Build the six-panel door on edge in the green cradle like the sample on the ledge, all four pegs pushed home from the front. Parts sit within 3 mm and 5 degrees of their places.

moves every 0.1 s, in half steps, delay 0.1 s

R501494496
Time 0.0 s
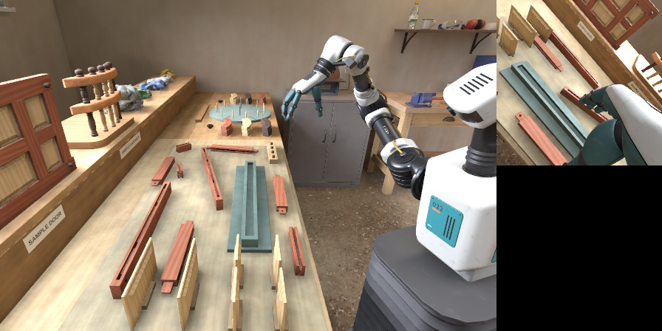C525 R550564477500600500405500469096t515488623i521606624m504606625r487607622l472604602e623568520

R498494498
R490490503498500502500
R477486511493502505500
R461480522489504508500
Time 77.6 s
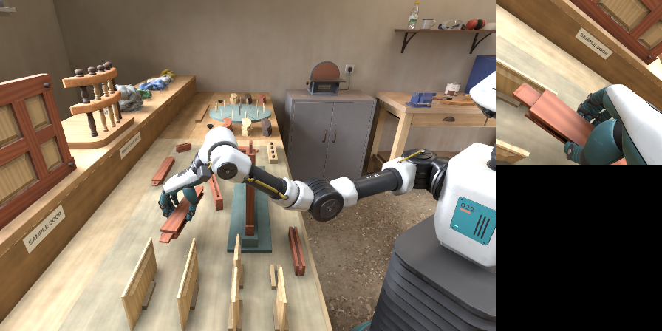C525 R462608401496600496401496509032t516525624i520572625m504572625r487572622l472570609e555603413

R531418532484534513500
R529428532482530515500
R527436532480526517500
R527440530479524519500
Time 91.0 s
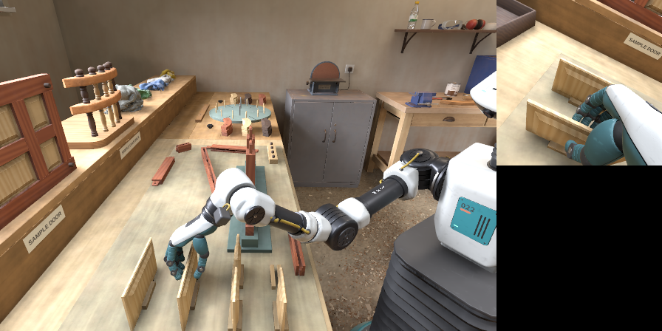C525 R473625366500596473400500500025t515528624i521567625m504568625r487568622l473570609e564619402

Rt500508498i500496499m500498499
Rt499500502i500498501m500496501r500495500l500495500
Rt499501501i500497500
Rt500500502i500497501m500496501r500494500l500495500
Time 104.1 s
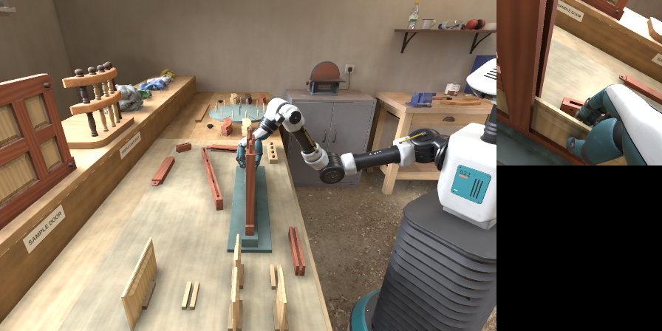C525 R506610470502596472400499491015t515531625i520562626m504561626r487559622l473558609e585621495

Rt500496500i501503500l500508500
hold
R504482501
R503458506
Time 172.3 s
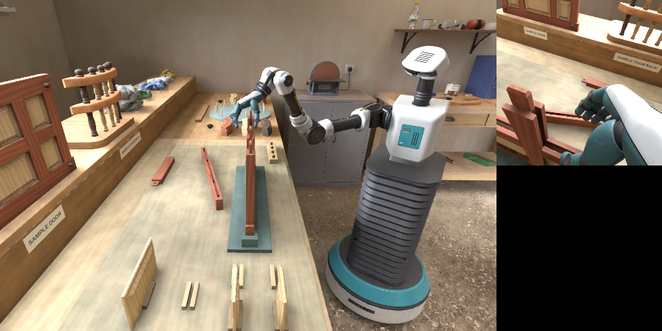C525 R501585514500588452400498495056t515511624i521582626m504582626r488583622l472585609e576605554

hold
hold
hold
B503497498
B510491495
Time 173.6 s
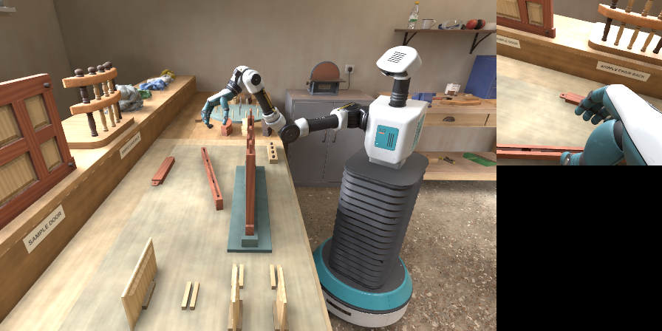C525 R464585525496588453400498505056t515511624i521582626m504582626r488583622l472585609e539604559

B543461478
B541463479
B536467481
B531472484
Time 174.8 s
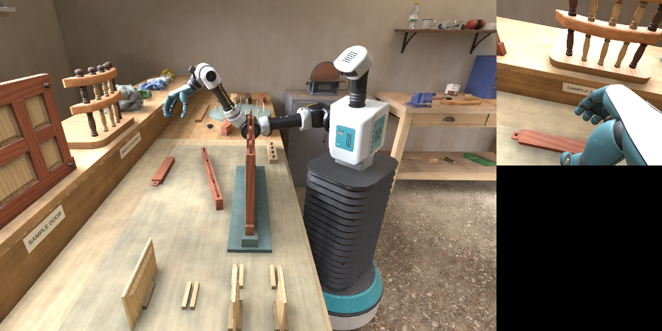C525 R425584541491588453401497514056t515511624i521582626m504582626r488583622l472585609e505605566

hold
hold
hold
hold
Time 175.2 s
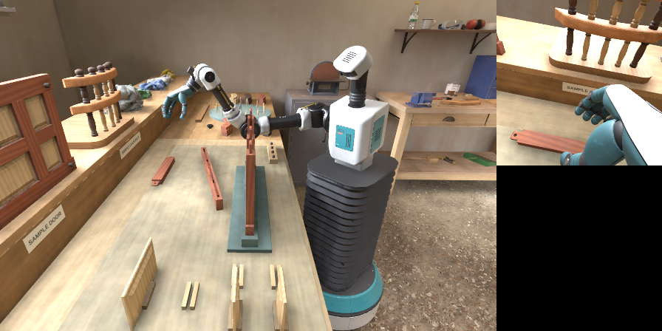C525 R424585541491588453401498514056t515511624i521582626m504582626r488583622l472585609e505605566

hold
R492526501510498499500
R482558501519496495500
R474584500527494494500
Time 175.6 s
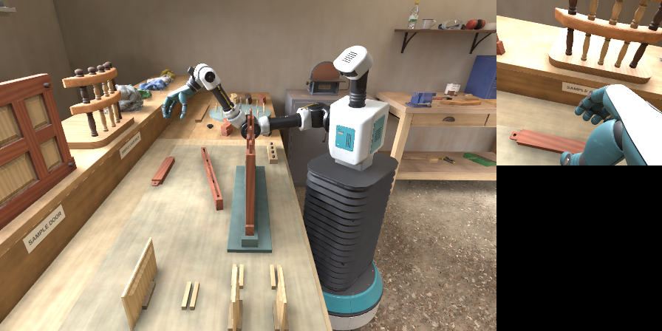C525 R424587541491589455401497514056t515511624i521582626m504582626r488583622l472585609e505605566

R470596500532492495500
R468600501532492495500
R470602502532492495500
R472600504532490497500
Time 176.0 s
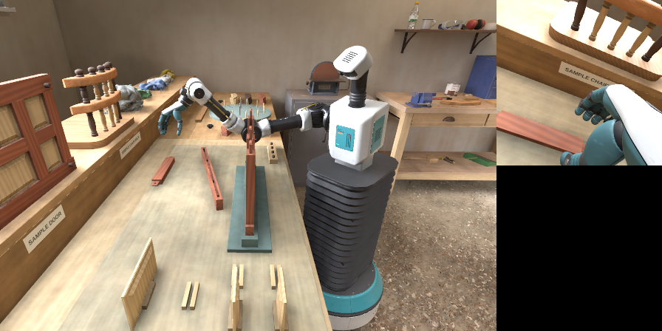C525 R417607542497597474400500508056t515511624i521582626m504582626r488583622l472585609e507608563

R474598504532488499500
R480578503526490500500
R486556502518492501500
R496526503510496502500
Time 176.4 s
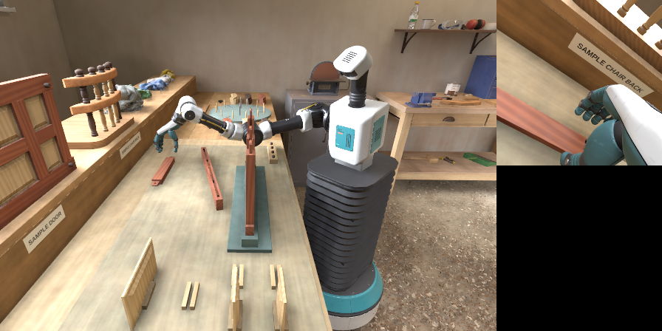C525 R411629543501600497400501500056t515511624i521582626m504582626r488583622l472585609e508611559

hold
R504496499
hold
hold
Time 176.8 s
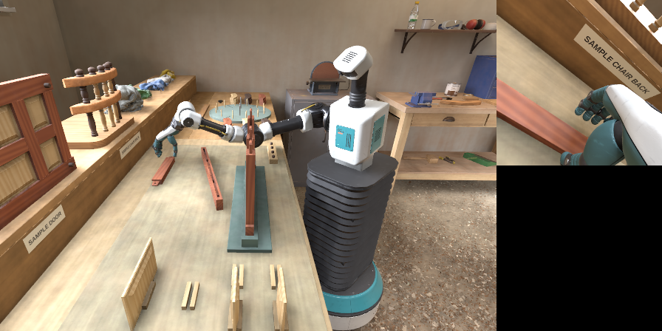C525 R410631544500600500400500499056t515511624i521582626m504582626r488583622l472585609e508611558

R506520501498502500500
R506542501t500504500i500496500m500497500r500496500l500496500
R506552501t500507500i500497500m500498500
R504538499t500503500i500497500m500497500
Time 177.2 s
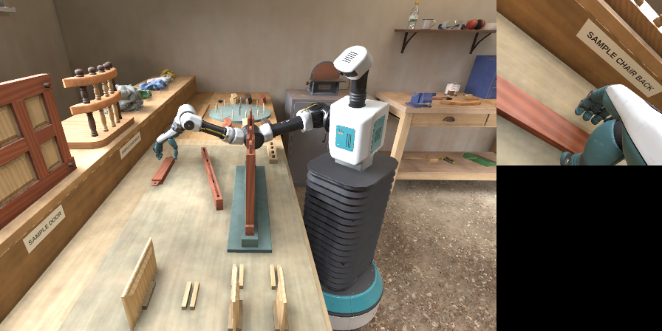C525 R410636544500600500400500500055t515512624i521582626m504582626r488582622l472584609e509615559

R504524499t500509499i500496499m500497499
Rt500499500i500499500m500499500
hold
Rt500504500i500495500m500494500r500494500l500493500
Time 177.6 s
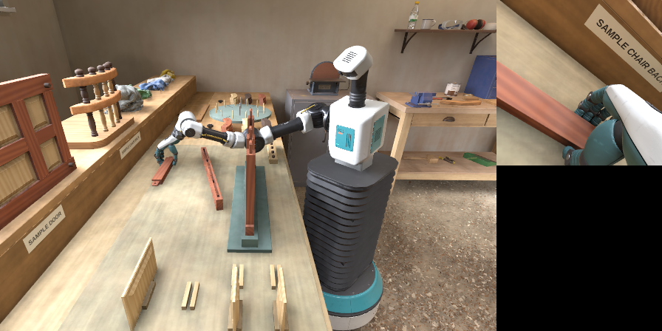C525 R410642544500600499400500500043t515519624i521577625m504578625r488579622l472581609e510618560

Rt500510500i500488500m500488500r500488500l500488500
Rt500501500i500497500m500497500r500494500l500494500
Rt500506499i500497499m500500499r500495499l500497500
Rt501517496i500495498m500500499
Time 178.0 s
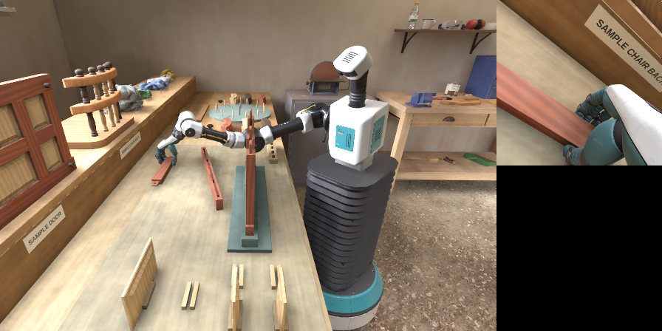C525 R410642544500600499400500500036t515520625i521571626m504572626r488572622l472572609e510618560

Rt502526493i499488497m500495498r500495499
hold
R504490501500494500500t502524493i499486497m500493498r500495499l500497500
R504486501500488500500r500494498
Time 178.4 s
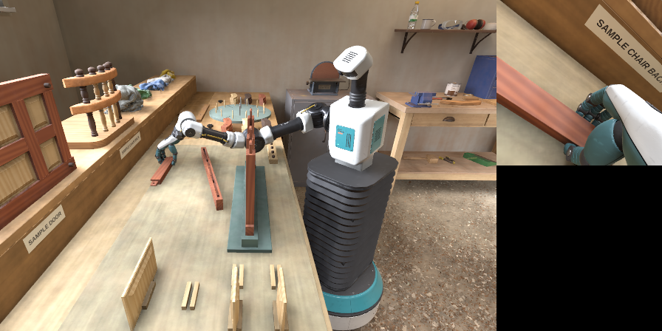C525 R410642543500600499400500499033t516523624i521572625m504572625r487572622l472572609e510618560

R504476501500490500500t501523493
R504470499t500524493m501495499
R504462499
R504458499
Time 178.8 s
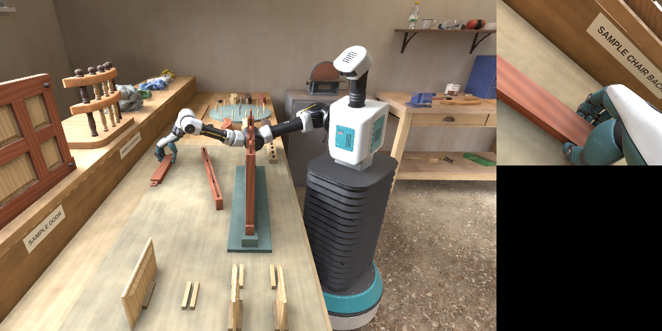C525 R410639544500600500400500494033t517523624i520571625m504571624r487570621l472570609e509617561

R504462501t499524493r501497500l501499500
R506472501
R506484501
R504490499
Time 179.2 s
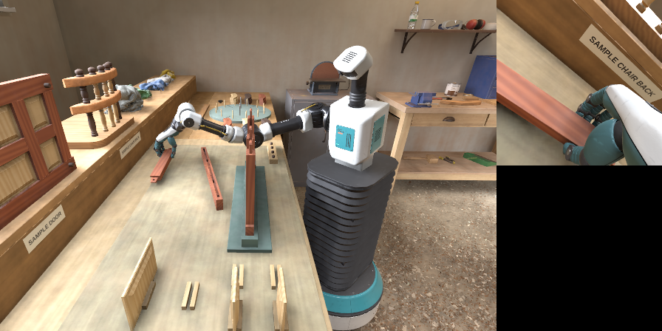C525 R410633544500600500400500494033t517523624i520571625m504571624r488570621l472570609e508613560

hold
Rt498524493i500486497l500499500
hold
R506486499503496504500
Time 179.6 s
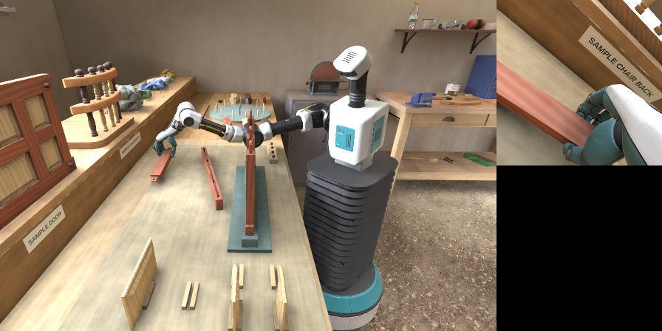C525 R410632544500600500400500494033t516523624i520571625m504571624r488570622l472570609e508612559

R510470499509488507500
R514456498514480512500
R516444498518476515500
R518442497521474517500
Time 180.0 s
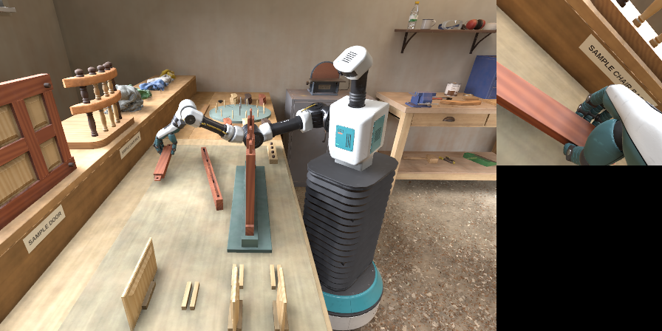C525 R411627543495600505401496486033t516523624i521571625m504571624r488570622l472571609e509613559

R518438495523474517500
R518438495523474519500
R516438496521474519500
R516438498521472519500
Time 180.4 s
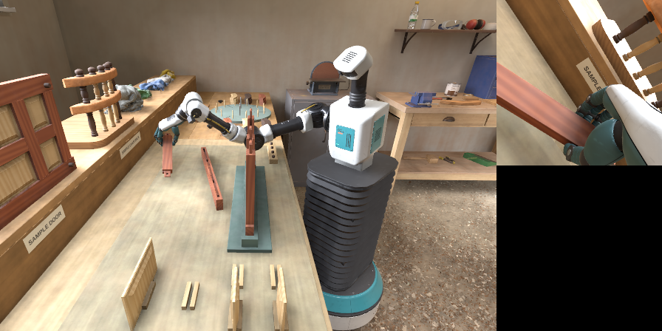C525 R413616543481596519407488467033t516523624i521571625m504571624r488570622l472571609e509615559

R516438498521474519500
R518438495521474519500
R517440493521474519500
R517440493521474519500
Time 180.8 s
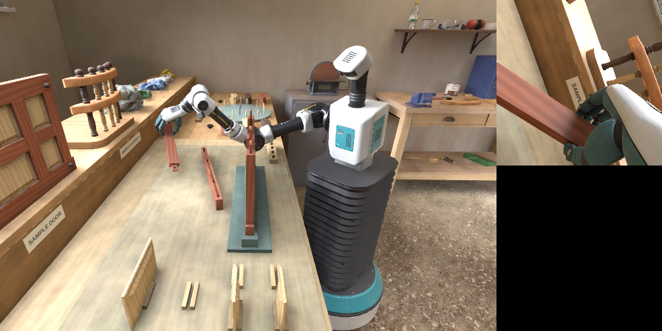C525 R415604543463589528417482447033t516523624i521571625m504571624r488570622l472571609e510616558

R515440494521474519500
R515442494519476519500
R513448494519478517500
R511462494514484512500t498524493r500496499l499498500
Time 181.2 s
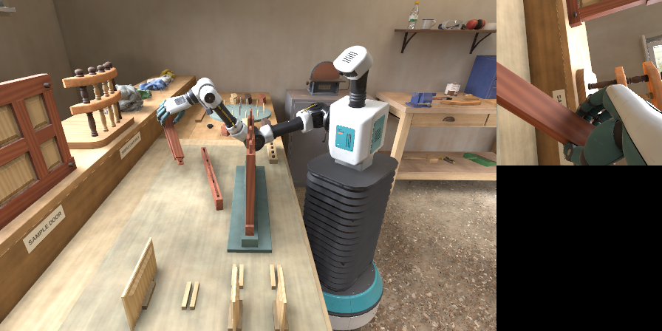C525 R417592542446577532431481430033t516523624i521571625m504571624r488570622l472571609e510615558

R508478497
hold
hold
hold
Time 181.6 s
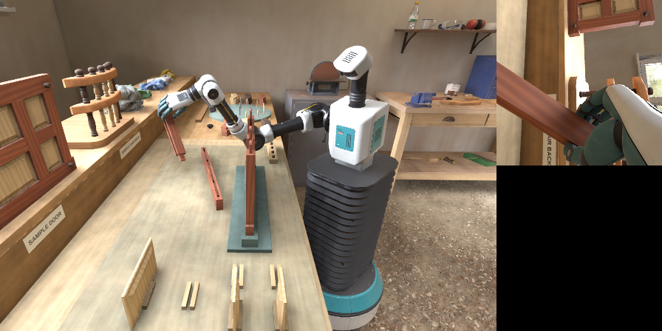C525 R418587541439572533437482424033t516523624i521571625m504571624r488570622l471570609e509615557

B498502500
B491509500
B481518501
B472528501
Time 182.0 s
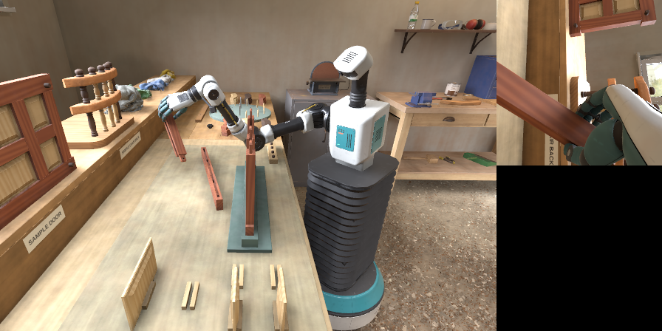C525 R420588541440573533437482425033t516523624i521571625m504571624r488570622l471570609e511615557

B464536501
Rt497524493i500487497l501498500 B459541501
B456543501
R498500502500500500500 B456543501
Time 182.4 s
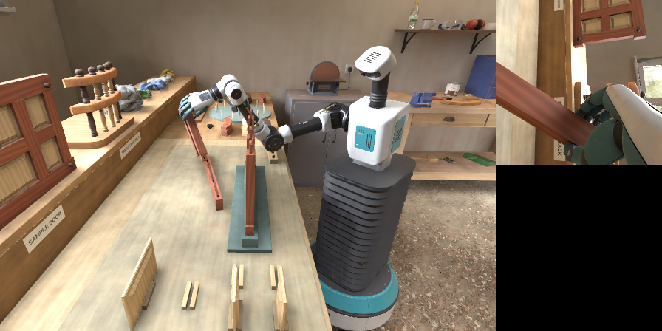C525 R444586540439572533437482424033t515523624i521571625m504571624r488570622l472571609e531615556

B458541501
B463537501
B469531501
B478522501
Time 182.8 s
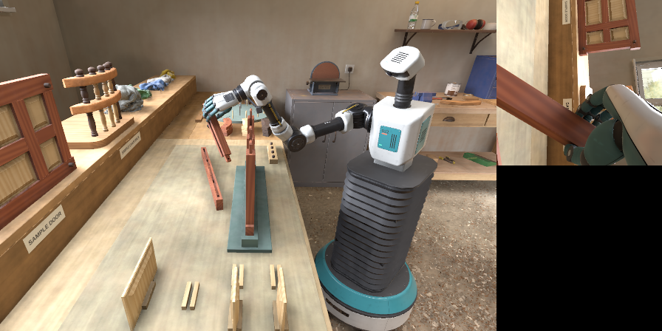C525 R467587539439572533437482424033t515523624i521570625m504571624r488570622l472571609e556615556

B487513500
hold
Rt499525493m500496500
R500498498
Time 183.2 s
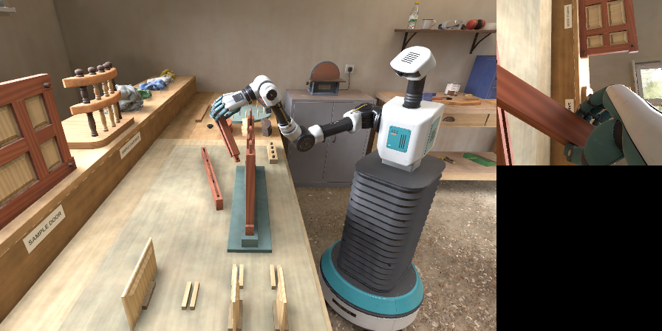C525 R474587539439572533437482424033t515523624i521570625m504571624r488570622l472571609e565615556

hold
hold
hold
hold
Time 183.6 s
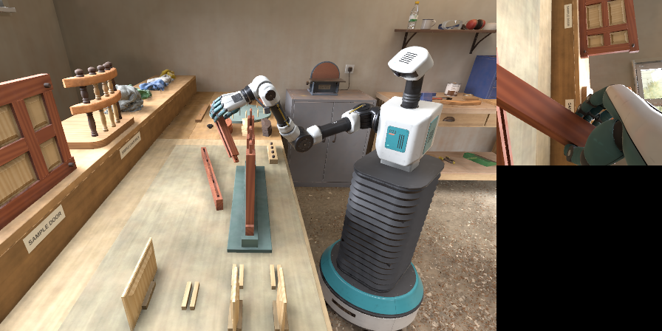C525 R473587539439572533437482424033t515523624i521570625m504571625r488570622l472571609e565615556

hold
hold
hold
R512488500503494508500
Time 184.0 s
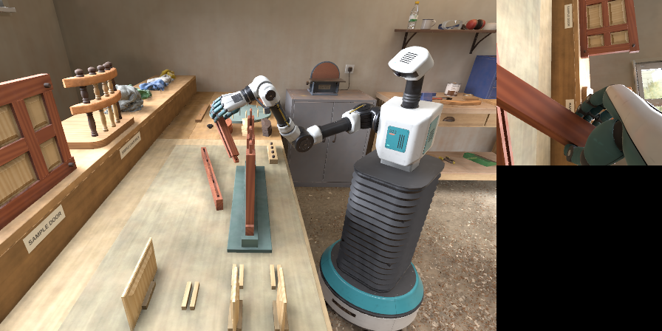C525 R473587539439572533437482424033t515523624i521570625m504571625r488570622l472571609e565615556

R520480501507488517500
R526476500512484525500
R531472502514482526500
R536472499514480526500
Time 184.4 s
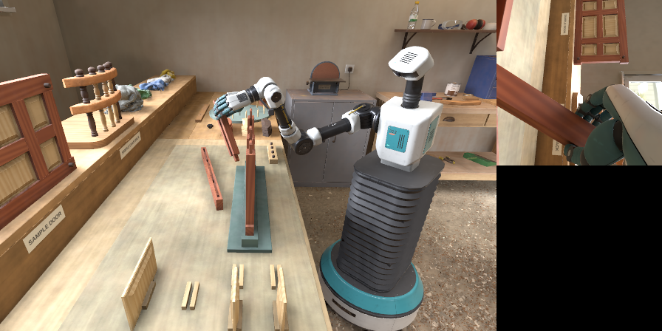C525 R476584539428562531447479418033t515523624i521570625m504571625r488570622l472571609e565619559

R538472498514480526500
R540472498516480528500
R542472498518478526500
R546474497518478524500
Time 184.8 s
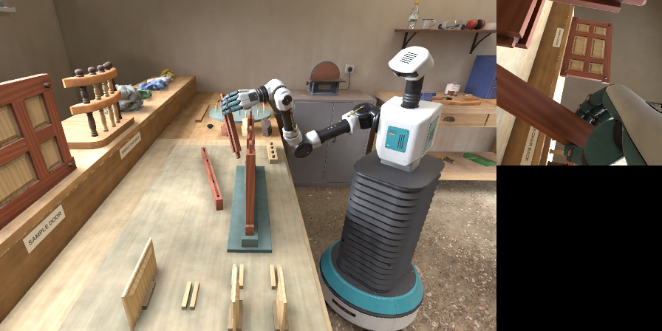C525 R484578538412541524466481408033t515523624i521570625m504571625r488570622l472571609e567628568

R548476497520480523500
R550478497522480523500
R550480495521478521500i500488497r500497499l499498500
R555482492521478519500
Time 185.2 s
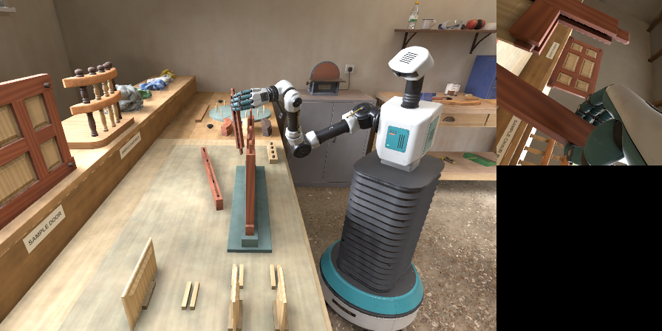C525 R492574538405525517480489403033t515523624i521570625m504571625r488570622l472571610e568631576

R559486489523476517500
R564494482522476513500
R563502476518478510500
R544510471511484504500
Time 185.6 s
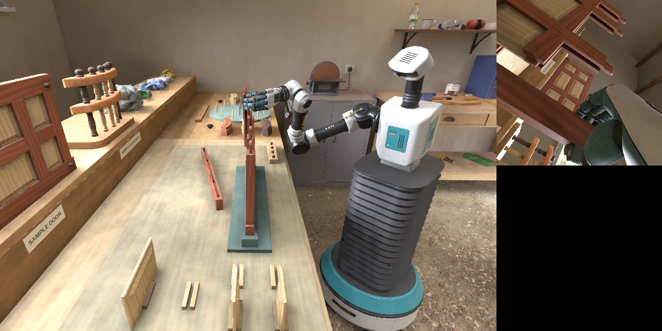C525 R504572534401512503497503400033t515523624i521570625m504571625r487570622l471571610e569631587

R524514470
R509510478
hold
R502494500500500500500
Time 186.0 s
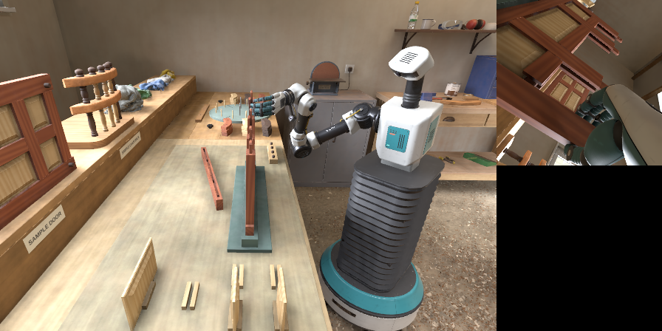C525 R508575529401511499502507400033t515523624i521571625m504571625r487570622l471571610e570635583

hold
hold
Rt500525493m499496499l501497499
hold
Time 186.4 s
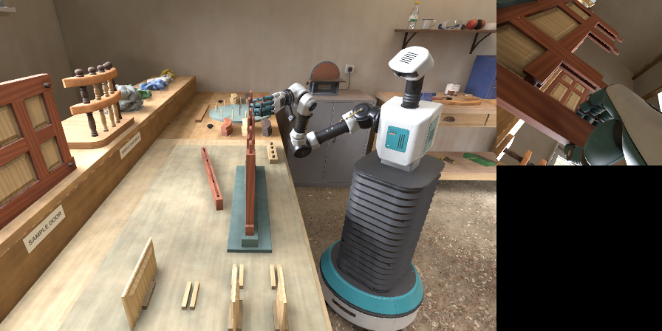C525 R508575530401511498502507400033t515523624i521571625m504571625r487570622l471571610e570635584

R504496497
hold
hold
hold
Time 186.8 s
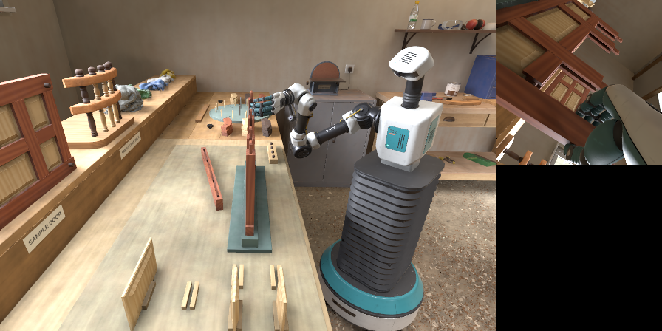C525 R508575529401511499502507400033t515523624i521571625m503571624r487570621l472570609e570635583

hold
R500496500498502502500
R500498498
R501500492498502502500
R504500487
R504498487
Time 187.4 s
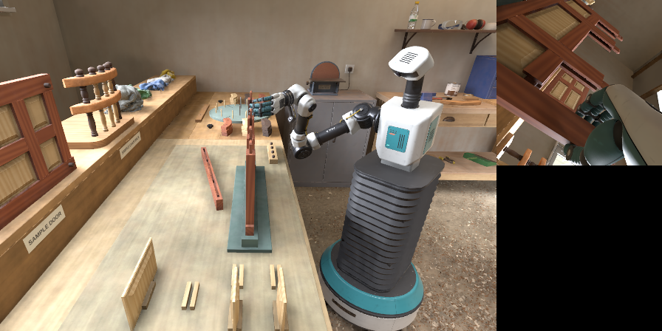C525 R507575529401510499501506400033t515523624i521571625m503571624r487570621l472570609e571636582

R504496487
R504496487
R505502491
R503506495
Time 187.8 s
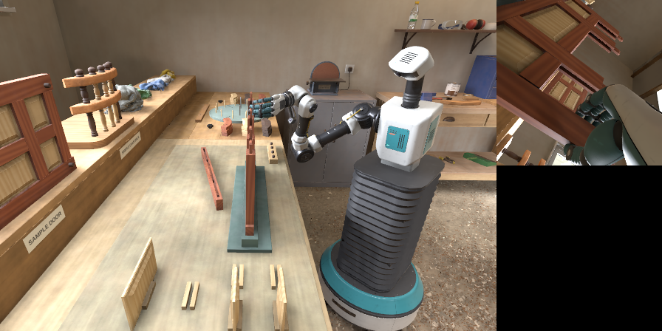C525 R508576526400510500501505400033t515523624i521571625m503571624r487570621l472570609e572638575

R504508499t498525493m501497500r501498500
R504506499
R504506499
R504508499
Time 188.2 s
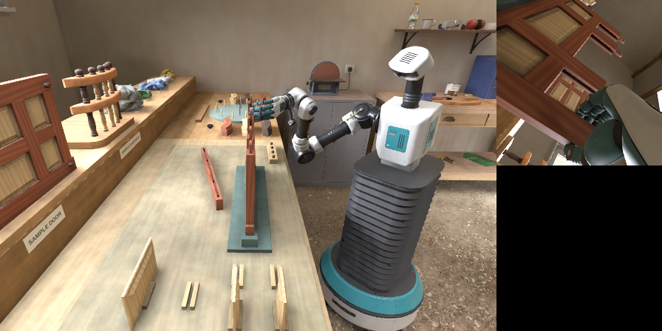C525 R508578526400510500501505400033t515523624i521571625m504571625r488570622l472570609e573640577

R504510499
R504508499
R504506499
R504508499
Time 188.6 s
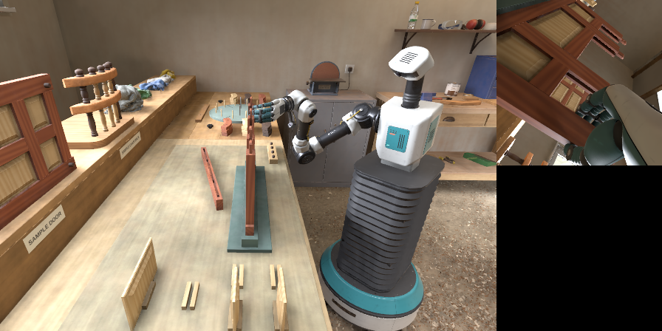C525 R508580526400510500501505400033t515523624i521571625m504571625r488570622l472570609e574641578

R504508499
R502508500
R502506500
R504506499
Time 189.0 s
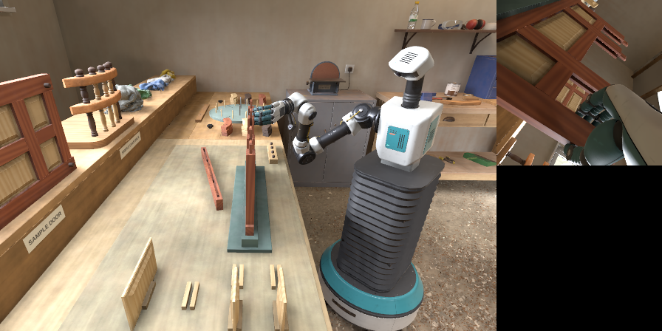C525 R508583526400510500501505400033t515523624i521571625m504571625r488570622l472570609e575643581

R504502499
hold
hold
hold
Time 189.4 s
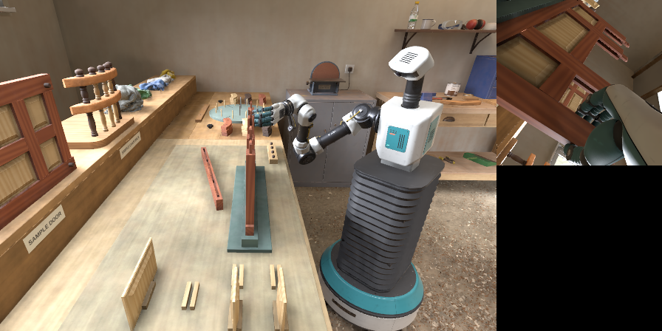C525 R508584526400510500501505400034t515522625i521571625m504571625r488570622l472571609e575643582

Rt498519495i500490497l500498500
Rt499506499i500497499m500499500r500499500l500499500
Rt500499500i500501500m500501500r500501500l500501500
Rt500497500i500503500m500503500r500504500l500503500
Rt500496500i500505500m500506500r500506500l500505500
Rt500492500i500508500m500509500r500509500l501510500
Rt500494500i500506500m500506500
Ri500503500m500502500r500504500
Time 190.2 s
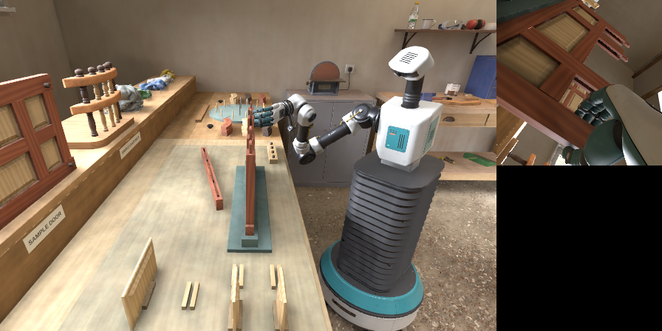C525 R508584526400510500501506400047t515516625i521578625m504579625r488578622l472578609e575643582

Rt499500500l500502500
hold
R508496499t500501500
R530496500
R550498499500500498500t500505500i500495500m500496500r500495500l500495500
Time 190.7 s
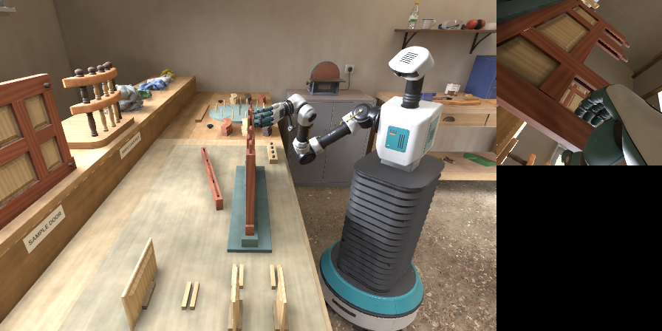C525 R508584526400510500501506400050t515514625i521579625m504579625r488580622l473582609e576644581

R551502492493502491500t500505500
R538506486485506484500t500505500i500495500m500496500r500494500l500495500
R527510480479508479500t500504500i500495500m500496500r500494499l500495500
R521514479476510475500t500504500i500496500m500496500
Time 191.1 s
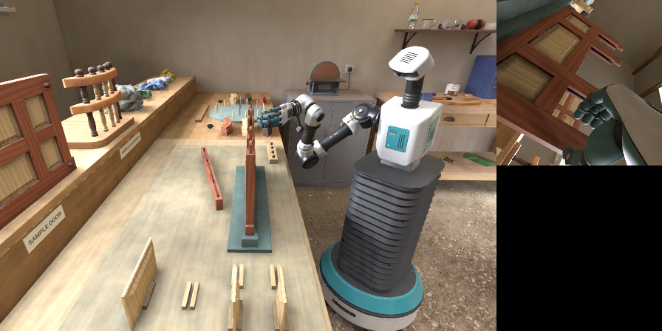C525 R517586525401516501499500400041t515519625i521575625m504575625r488575622l473577609e578647574

R521514479476510473500t500503499i500499500m500500501
R521514479477512471500t501511498i500495499m500498500
R519512479480510475500t500504499i500498500m500499500
R517510481485508480500t501511498i500494499m500496499
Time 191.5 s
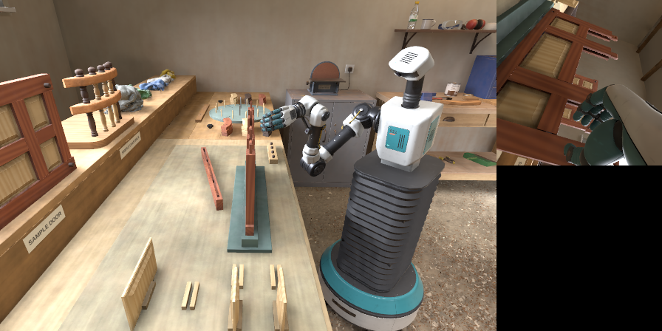C525 R521591520407537504489483402030t516526623i521570625m504572625r488571621l473573609e584648555

R513504490490506487500t499495501i500502501m500499500
hold
hold
Ri500501500
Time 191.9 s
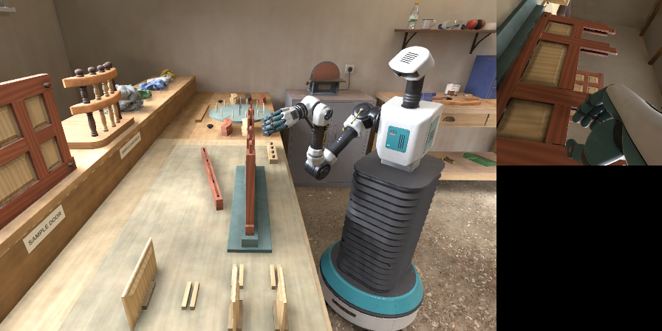C525 R523592518410544504485478404029t515526624i521569625m504570625r488571621l473573609e586648551

hold
hold
hold
B502503499
B505508498
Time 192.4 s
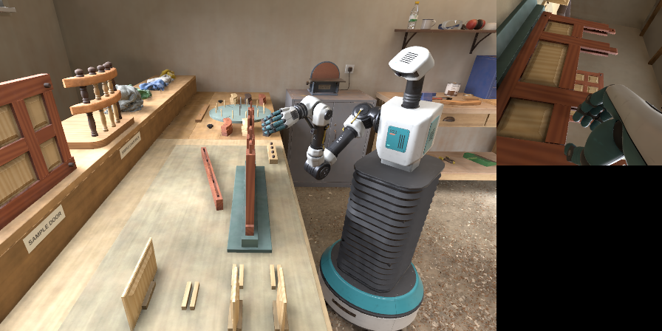C525 R523592518410544504485478404032t515523624i521570625m504571625r488571621l473573609e586648550

B509514497
B512519497
B516525496
B520531494
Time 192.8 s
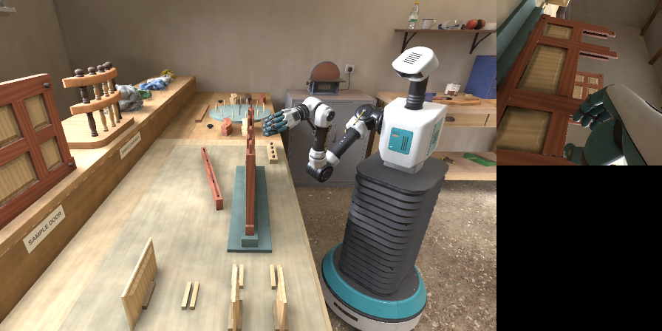C525 R524592512410544505484478404032t515523624i521570625m504571625r488571621l473573609e588648545

B523536493
B526540492
B529544491
B532548490
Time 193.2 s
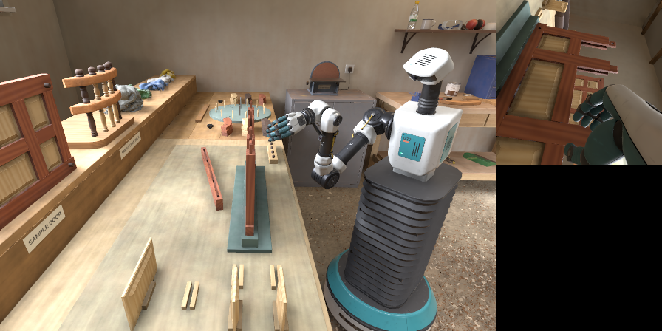C525 R527592495410544507481478404032t515523624i521570625m504571625r488571621l473573609e592648525

B534552490
B536555490
B538558489
B539560488
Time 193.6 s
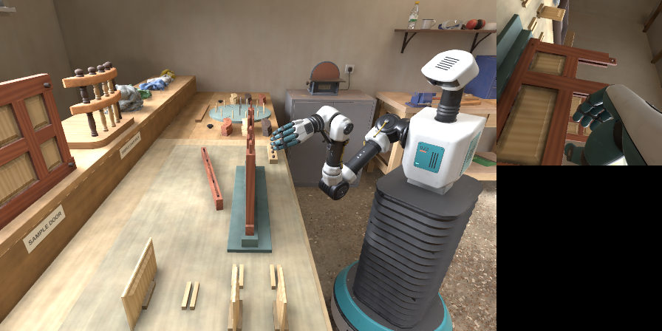C525 R530592476411544510479478405032t515523624i521570625m504571625r488571621l473573609e595648507

B540561488
B541563488
B542563488
B541563488
